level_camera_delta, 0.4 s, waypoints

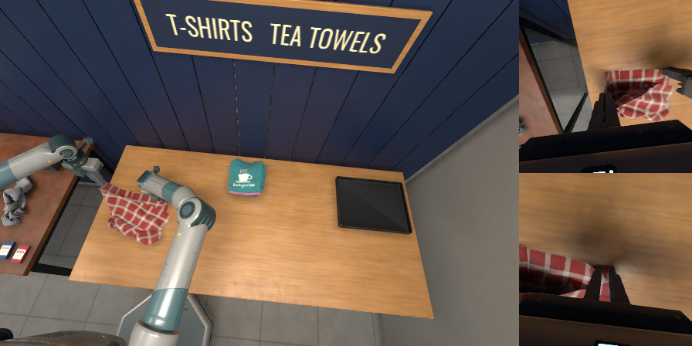R -432 1157 449, -4 100 7, 99 4 -10, 16. L -680 999 469, 0 100 -7, 100 0 -9, 2. Base. Camera 1970, 3 88 47, 100 -4 0

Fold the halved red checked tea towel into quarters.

R499502500501500500490 L500500500500500500498 B500500500
